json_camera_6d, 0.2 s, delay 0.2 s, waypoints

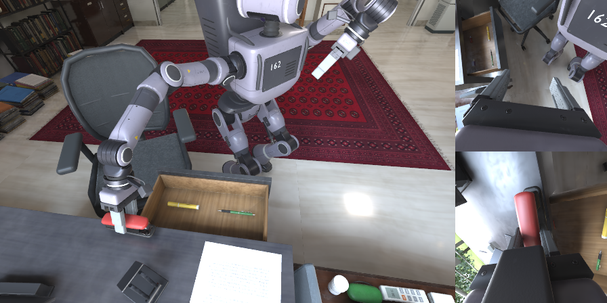R -280 197 601, -5 93 37, 26 -35 90, 36. L 304 -266 716, -50 58 65, 47 -45 76, 83. Camera 735, -4 -69 -72
{"right": {"position": [-0.280, 0.197, 0.601], "rotation": [-0.964, -0.141, 0.226, 0.262, -0.349, 0.900], "gripper": 0.036}, "left": {"position": [0.304, -0.266, 0.716], "rotation": [-0.730, -0.682, 0.046, 0.469, -0.451, 0.760], "gripper": 0.083}}

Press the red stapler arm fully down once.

{"right": {"position": [-0.225, 0.127, 0.600], "rotation": [-0.985, -0.071, 0.158, 0.173, -0.358, 0.917], "gripper": 0.000}, "left": {"position": [0.285, -0.246, 0.728], "rotation": [-0.672, -0.716, -0.188, 0.264, -0.469, 0.843], "gripper": 0.076}}
